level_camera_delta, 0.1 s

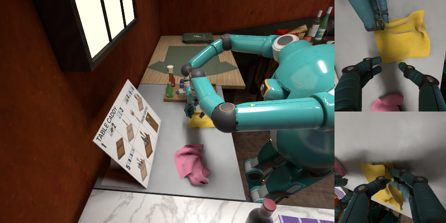R 118 685 887, 11 88 -46, 18 44 88, 0, tips 0 -6 145, 12 7 145, -12 5 146. L 124 633 786, 3 99 11, 97 0 -23, 35, tips 0 27 146, 12 -26 146, -12 -26 146. Base. Camera 711, -2 61 79, 100 4 0

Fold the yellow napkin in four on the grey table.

R500500500t500513493i500493497m500489495 L491503498499488499500t500500500i500500500m500500500
